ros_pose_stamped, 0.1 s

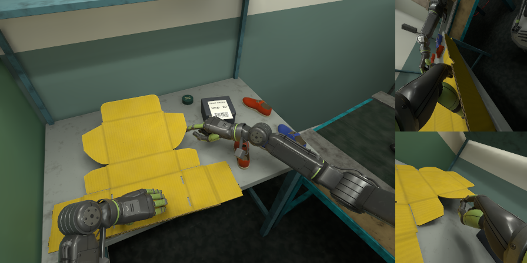R 659 -78 36, 43 39 -81, 68 45 58, 0, tips 33 78 95, 27 106 123, 6 40 64, -10 38 59, -22 37 55. L 491 191 15, 40 -10 -91, 17 98 -3, 96, tips 14 14 122, 20 -104 125, 4 -106 125, -13 -107 122, -28 -104 102. Base. Camera 150 196 657, 63 -33 -71, -46 -89 1
right_pose: {position: {x: 0.6590, y: -0.0781, z: 0.0365}, orientation: {x: 0.437, y: 0.846, z: 0.287, w: 0.107}}
right_gripper: {position: 0.0000}
right_thumb: {thumb_x: 0.0330, thumb_y: 0.0779, thumb_z: 0.0947}
right_index: {index_x: 0.0272, index_y: 0.1063, index_z: 0.1230}
right_middle: {middle_x: 0.0057, middle_y: 0.0398, middle_z: 0.0636}
right_ring: {ring_x: -0.0097, ring_y: 0.0378, ring_z: 0.0591}
right_little: {little_x: -0.0220, little_y: 0.0374, little_z: 0.0547}
left_pose: {position: {x: 0.4906, y: 0.1914, z: 0.0145}, orientation: {x: 0.080, y: 0.974, z: -0.032, w: 0.211}}
left_gripper: {position: 0.0960}
left_thumb: {thumb_x: 0.0143, thumb_y: 0.0135, thumb_z: 0.1217}
left_index: {index_x: 0.0201, index_y: -0.1038, index_z: 0.1247}
left_middle: {middle_x: 0.0038, middle_y: -0.1064, middle_z: 0.1252}
left_ring: {ring_x: -0.0125, ring_y: -0.1069, ring_z: 0.1215}
left_little: {little_x: -0.0281, little_y: -0.1044, little_z: 0.1022}
base: {forward: 0.0000, left: 0.0000, turn_left: 0.000}

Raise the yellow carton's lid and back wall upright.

right_pose: {position: {x: 0.6521, y: -0.0719, z: 0.0556}, orientation: {x: 0.392, y: 0.866, z: 0.301, w: 0.078}}
right_thumb: {thumb_x: 0.0330, thumb_y: 0.0780, thumb_z: 0.0948}
right_index: {index_x: 0.0302, index_y: 0.1107, index_z: 0.1206}
right_middle: {middle_x: 0.0056, middle_y: 0.0398, middle_z: 0.0635}
right_ring: {ring_x: -0.0096, ring_y: 0.0371, ring_z: 0.0597}
right_little: {little_x: -0.0215, little_y: 0.0369, little_z: 0.0551}
left_pose: {position: {x: 0.4889, y: 0.1923, z: 0.0009}, orientation: {x: 0.086, y: 0.975, z: -0.028, w: 0.202}}
left_gripper: {position: 0.0885}
left_thumb: {thumb_x: 0.0187, thumb_y: 0.0080, thumb_z: 0.1226}
left_index: {index_x: 0.0253, index_y: -0.0908, index_z: 0.1278}
left_middle: {middle_x: 0.0039, middle_y: -0.1069, middle_z: 0.1253}
base: {forward: 0.0002, left: 0.0001, turn_left: 0.000}
